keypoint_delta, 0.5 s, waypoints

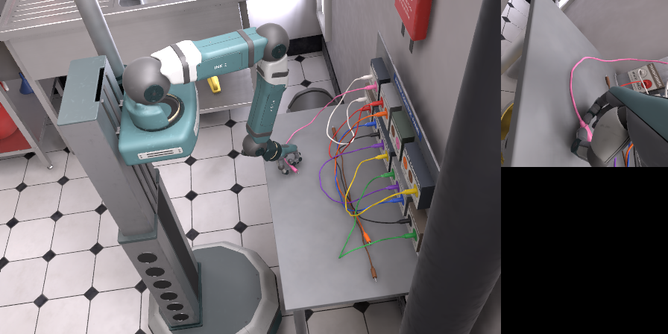R -24 1362 1112, 23 95 -20, 65 0 76, 2, tips 18 34 105, 19 58 106, 6 43 71. Camera 1359, -10 76 64, 99 13 0

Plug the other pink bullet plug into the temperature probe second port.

R500500500503500503497500497t500500500i500499501m500500498
